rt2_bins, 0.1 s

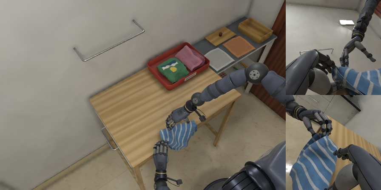R 535 129 887, 0 0 -100, 24 97 0, 96, tips 15 -12 123, 21 104 125, 4 106 126, -13 107 122, -28 104 102. L 485 253 856, 72 -67 -18, -24 -1 -97, 27, tips 15 -25 124, 21 -68 125, 4 -68 125, -12 -69 122, -28 -70 109. Base. Camera 43 551 2099, 53 -24 -81, -51 -86 -8

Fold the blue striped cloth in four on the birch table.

0 128 128 126 128 128 128 0 128 128 128 128 128 128 128 128 128 128 128 128 128 128 128 128 128 128 128 128 128 182 128 128 128 128 128 128 128 128 128 128 128 128 128 128 128 128 128 128
